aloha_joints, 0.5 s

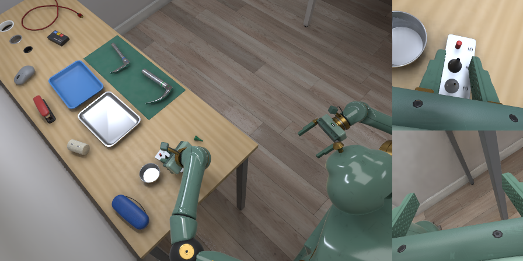R joints -14 49 27 131 -84 71 -76, 412 -249 756, 33 88 -35, 90 -41 -17, 110. L joints 119 29 -98 88 -153 84 52, 767 167 842, 71 12 -69, 16 -99 -1, 32. Torso joints 103. Camera 264 379 1874, 41 -30 -86, -73 -67 -11
[2.079, 0.512, -1.711, 1.531, -2.672, 1.463, 0.913, 0.29, -0.250, 0.847, 0.468, 2.278, -1.469, 1.239, -1.331, 1.00, 0.103]

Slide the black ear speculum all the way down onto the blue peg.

[2.235, 0.534, -1.679, 1.605, -2.586, 1.606, 0.821, 0.29, -0.249, 0.848, 0.467, 2.277, -1.470, 1.239, -1.331, 1.00, 0.103]
